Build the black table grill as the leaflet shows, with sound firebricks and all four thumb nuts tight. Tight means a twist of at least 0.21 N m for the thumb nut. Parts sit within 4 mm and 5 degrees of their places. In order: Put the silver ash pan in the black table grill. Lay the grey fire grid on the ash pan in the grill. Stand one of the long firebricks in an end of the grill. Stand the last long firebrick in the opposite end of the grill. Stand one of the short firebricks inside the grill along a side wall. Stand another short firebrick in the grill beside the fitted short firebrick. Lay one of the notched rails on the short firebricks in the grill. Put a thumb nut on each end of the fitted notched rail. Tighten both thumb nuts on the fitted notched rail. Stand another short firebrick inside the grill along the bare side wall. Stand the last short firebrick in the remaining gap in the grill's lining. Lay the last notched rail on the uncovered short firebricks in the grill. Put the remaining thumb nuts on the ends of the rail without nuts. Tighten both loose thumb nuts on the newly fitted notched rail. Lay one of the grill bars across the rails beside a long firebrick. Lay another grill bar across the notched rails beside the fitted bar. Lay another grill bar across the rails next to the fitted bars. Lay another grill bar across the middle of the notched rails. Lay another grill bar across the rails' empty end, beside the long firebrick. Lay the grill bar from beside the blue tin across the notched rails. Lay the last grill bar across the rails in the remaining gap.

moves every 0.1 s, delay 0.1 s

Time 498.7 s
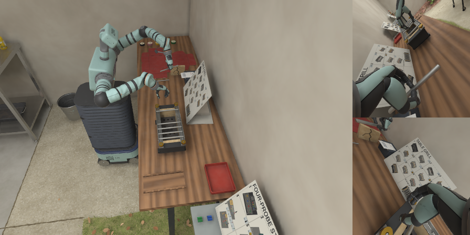C546 R478744531500600499593500535033t513517605i520562605m505562606e395710486 L490745614502599515458487590001t515473591i516456592m506462553e436702689

B507442461
B507438459
B508436457
B508437457
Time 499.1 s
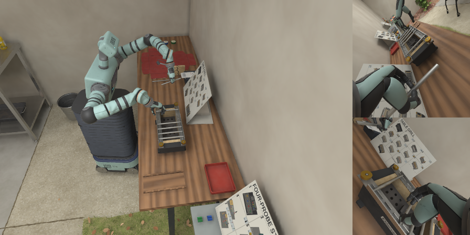C546 R472745490500600500597500524033t513517605i520562605m505562606e385710456 L494745570504599515470487594001t515473591i516456592m506462553e449702654

B507440460
B506445463
B506452468
B505461474
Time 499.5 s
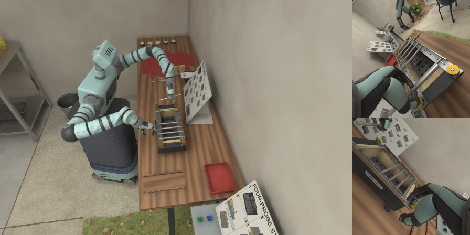C546 R461745449500600500599500512033t513517605i520562605m505562606e370710427 L492745527506599515481486597001t515473591i516456592m506462553e458701616

B504472481
B502483489
hold
hold
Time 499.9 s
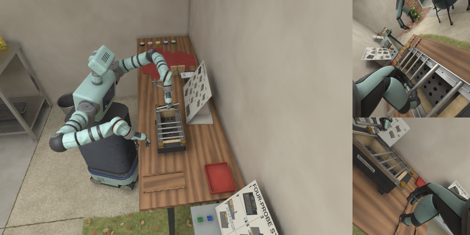C546 R455745434500600500600500507033t513517605i520562605m505562606e362710413 L490745509506599515486486598001t515473591i516456592m506462553e461702597

hold
hold
hold
hold
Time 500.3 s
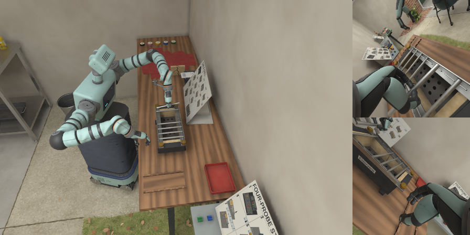C546 R455745435500600500600500507033t513517605i520562605m505562606e362710413 L490745511506599514486487598001t515473591i516456592m506462553e461702596

hold
hold
Lt500493497
hold
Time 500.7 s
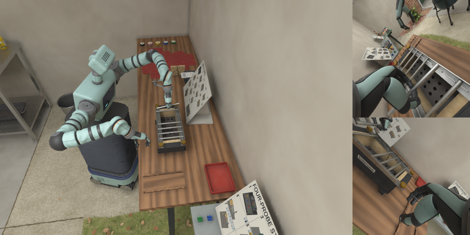C546 R455745435500600500600500507033t513517605i520562605m505562606e362710413 L490745510506599514486487598001t515473591i516456592m506462553e461702596

L499502500
L498512500
L498521500
L499524501
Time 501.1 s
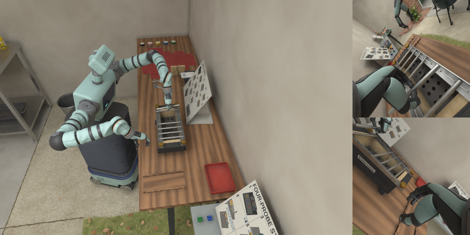C546 R455745434500600500600500507033t513517605i520562605m505562606e362710413 L490749510506599514486487598001t515473591i516456592m506462553e461703596

L499521501
L498510501
L498501502
L499498502
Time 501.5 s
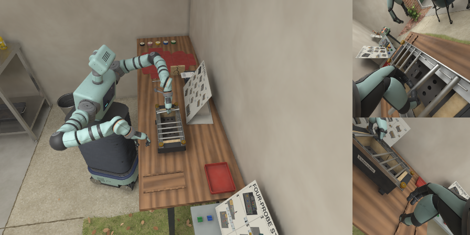C546 R456745435500600500600500507033t513517605i520562605m505562606e362710413 L490756510506599514486487598001t515473591i516456592m506462553e463707596

hold
hold
hold
L499498500
L499498500
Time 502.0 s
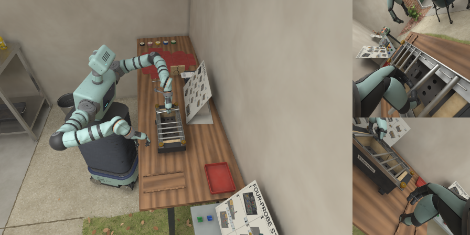C546 R456745435500600500600500507033t513517605i520562605m505562606e362710413 L490756510506599514486487598001t515473591i516456592m506462553e463707596

hold
hold
L500502499500498500500
L500506497500496501500
L499507498
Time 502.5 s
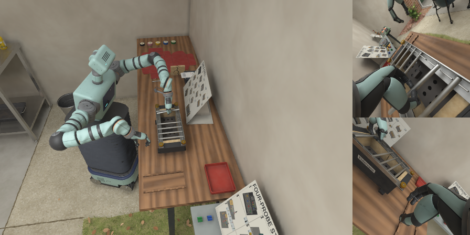C546 R455745435500600500600500507033t513517605i520562605m505562606e362710413 L490757509506599515485487598001t515473591i516456592m506462553e463707595

L498507500
L496504501
L494501501
L496502501499500502500
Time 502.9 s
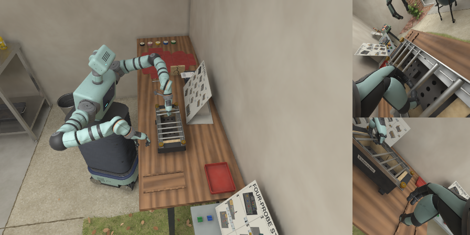C546 R456745435500600500600500507033t513517605i520562605m505562606e362710413 L490760508505599515483486598001t514473591i516456592m506462553e463709595

L498504501499500505500
L499505501499500506500
L500504501499500505500
L500503502500500503500
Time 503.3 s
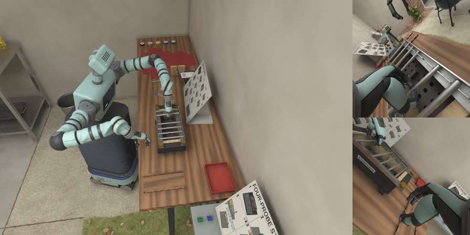C546 R456745435500600500600500507033t513517605i520562605m505562606e362710413 L489762508499599513483487598001t514473591i516456592m506462553e464711595

hold
hold
hold
Lt500494498i501505497
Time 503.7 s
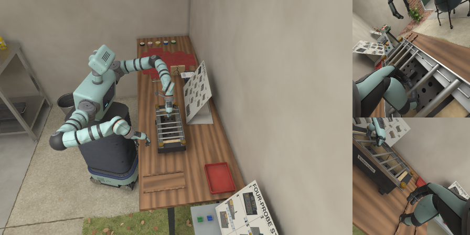C546 R455745435500600500600500507033t513517605i520562605m505562606e362710413 L489764508496599514484486598002t514474591i516457591m506462553e464712594

L499499501t500498499i500502499
Lt500501500i500499500
Lt500501500
Lt500502500i500498500
Lt500503500i500497500
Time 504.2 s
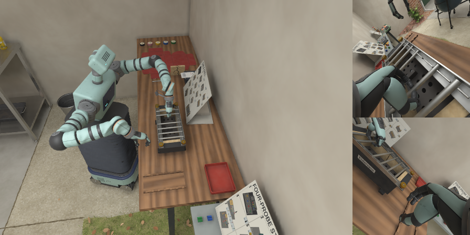C546 R455745435500600500600500507033t513517605i520562605m505562606e362710413 L489764508496599514484486598004t514475591i516456592m506462553e464712594

Lt500506500i499493500m500500501
Li499492500m500501505
Lt500501499m500502506
Lt500497499m500501506
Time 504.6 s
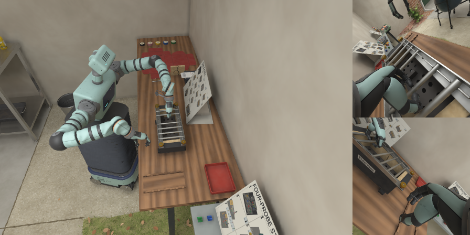C546 R455745434500600500600500507033t513517605i520562605m505562606e362710413 L489764508496599514484486598012t514480591i515450591m506463554e464712594

L499496501t500494499m500500505
L499487501
L499480501
L499485502m500500501
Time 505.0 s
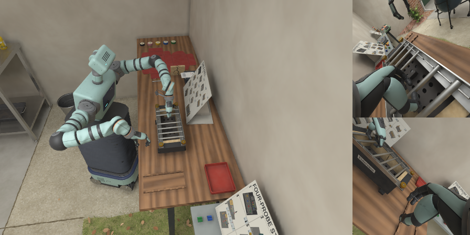C546 R456745435500600500600500507033t513517605i520562605m505562606e362710413 L489762508496599514484486598009t514476590i515447592m506464561e464711594

hold
hold
hold
L497494512t500502500i499498500e499495509
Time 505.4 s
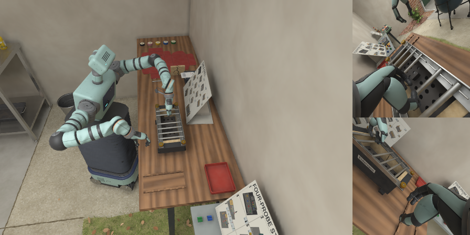C546 R455745435500600500600500507033t513517605i520562605m505562606e362710413 L489758508496599514484486598007t514475590i515447592m506464562e464710594

L495489526499500500500e498492525
L493492540e497495539
L492498550499500500500i500499500e495499547
L492502553499500500500e492502550
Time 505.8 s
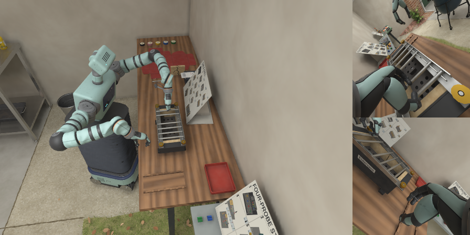C546 R455745435500600500600500507033t513517605i520562605m505562606e362710413 L487756521497599512483487598010t514476590i514445592m506464562e462707605

L491505553499500500500e489505549
L491508553499500501500e485507549
L492509553499500501500
L492510553499500500500
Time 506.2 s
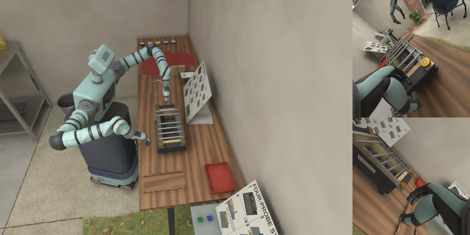C546 R455745435500600500600500507033t513517605i520562605m505562606e362710413 L483759544497600509483490598010t514477590i514444592m506464562e457708628

L492510553
L491511553499500500500
L491512552
L492512552499500501500
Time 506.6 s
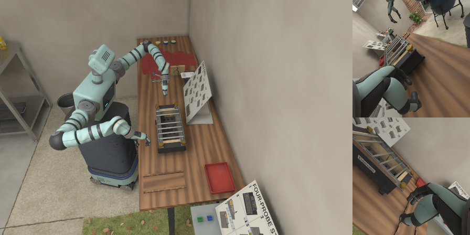C546 R455745435500600500600500507033t513517605i520562605m505562606e362710413 L480764567499600507483493598010t514477590i514444592m506464562e445712648

L492512552
L492513552499500500500
L492512551
L492512551499500500500
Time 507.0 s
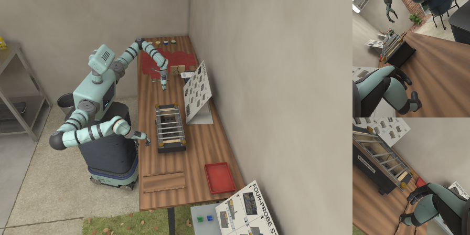C546 R456745435500600500600500507033t513517605i520562605m505562606e362710413 L477770589499600505482495598010t514477590i514444592m506464562e429714662

L492512551499500500500
L492512552499500500500
L491513552499500500500
L492512551
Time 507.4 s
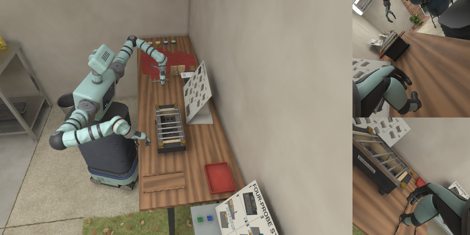C546 R455745435500600500600500507033t513517605i520562605m505562606e362710413 L473776612499600502482498598010t514477590i514444592m506464562e413711668

L492512550499500500500e481500504
L491512550
L492512549500500500500
L493512541500500500500
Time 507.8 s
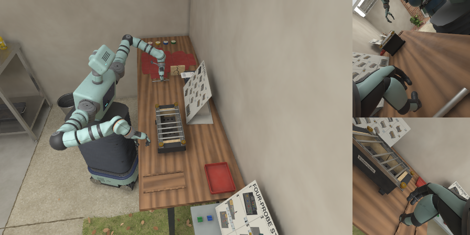C546 R456745435500600500600500507033t513517605i520562605m505562606e362710413 L470782634499600500482500598010t514477590i514444592m506464562e403710670

L495512529
L497507515
hold
hold
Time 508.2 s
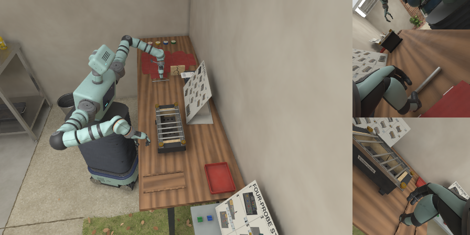C546 R456745435500600500600500507033t513517605i520562605m505562606e362710413 L468786645499600500482500598010t514477590i514444592m506464562e401713671

L499498499500500499500
hold
L499498500500500500500
hold
